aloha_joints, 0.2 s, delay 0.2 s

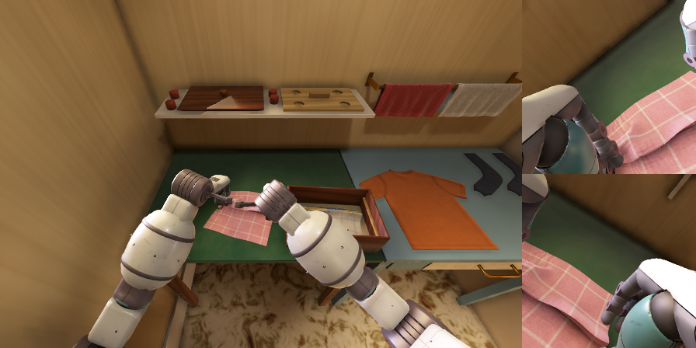R joints 41 21 -43 118 -1 -96 53, 613 -35 49, 1 0 -100, 99 -15 1, 30, tips 21 33 153, 30 84 154, 6 84 155. L joints 33 20 -19 116 14 -83 17, 653 144 48, 1 0 -100, -99 17 -1, 0, tips 16 -57 148, 32 -58 153, 3 -66 156. Torso joints 495. Base. Head 0 46. Camera 187 0 683, 70 0 -72, 0 -100 0
[0.571, 0.351, -0.329, 2.027, 0.247, -1.443, 0.293, 0.00, 0.016, -0.057, 0.148, 0.032, -0.058, 0.153, 0.003, -0.066, 0.156, 0.720, 0.358, -0.743, 2.061, -0.015, -1.673, 0.924, 0.26, 0.021, 0.033, 0.153, 0.030, 0.084, 0.154, 0.006, 0.084, 0.155, 0.495, 0.000, 0.000, 0.000, -0.002, 0.798]

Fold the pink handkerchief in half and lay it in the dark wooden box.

[0.580, 0.365, -0.328, 2.029, 0.287, -1.438, 0.259, 0.00, 0.019, -0.061, 0.147, 0.033, -0.059, 0.153, 0.004, -0.063, 0.154, 0.708, 0.351, -0.759, 2.028, -0.050, -1.656, 0.967, 0.27, 0.021, 0.031, 0.154, 0.029, 0.084, 0.154, 0.006, 0.084, 0.155, 0.494, 0.000, 0.000, 0.000, -0.002, 0.798]
